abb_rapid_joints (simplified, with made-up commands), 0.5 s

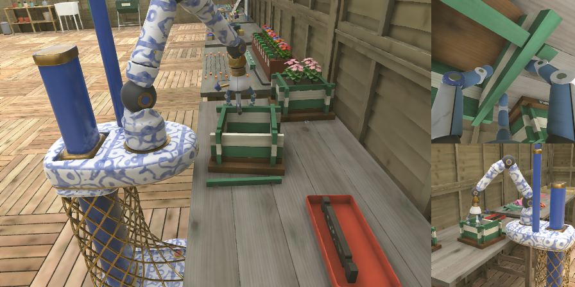R joints -35 21 0 116 1 38 -46, 400 245 163, 5 5 -100, 15 99 6, 63, tips 0 -27 147, 39 23 147, -39 23 147. Torso joints 588. Base. Camera 321 -915 661, -2 87 -49, 100 0 -5
MoveAbsJ [-35.1,21.4,0.4,116.4,0.7,38.3,-46.2], v10, fine, tool0;
g_MoveTo 62.5;
Set_thumb [0.0,-27.3,146.6];
Set_index [39.3,22.6,146.8];
Set_middle [-38.9,22.8,147.0];
Set_torso [588.5];
Set_base [0.0,0.0,0.0];

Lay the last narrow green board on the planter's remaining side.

MoveAbsJ [-34.7,18.6,0.5,115.4,0.7,42.0,-46.4], v30, fine, tool0;
g_MoveTo 62.9;
Set_thumb [0.0,-28.2,146.7];
Set_index [39.4,22.0,146.4];
Set_middle [-39.9,23.5,147.5];
Set_base [-0.1,0.0,0.0];
